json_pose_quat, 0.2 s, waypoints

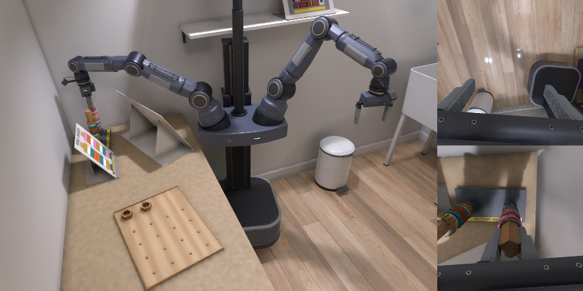R -66 -786 1002, 0 0 -100, -96 -27 0, 25. L 387 497 1045, 0 0 -100, 0 -100 0, 110. Base. Camera 1461 -198 1730, -82 4 -57, 8 100 -5
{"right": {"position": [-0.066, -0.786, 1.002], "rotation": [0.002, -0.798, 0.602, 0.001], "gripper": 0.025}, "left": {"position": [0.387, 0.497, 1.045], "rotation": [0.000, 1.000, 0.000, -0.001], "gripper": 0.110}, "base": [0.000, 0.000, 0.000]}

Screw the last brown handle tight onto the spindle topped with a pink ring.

{"right": {"position": [-0.066, -0.787, 1.002], "rotation": [0.001, -0.908, 0.419, 0.000], "gripper": 0.038}}
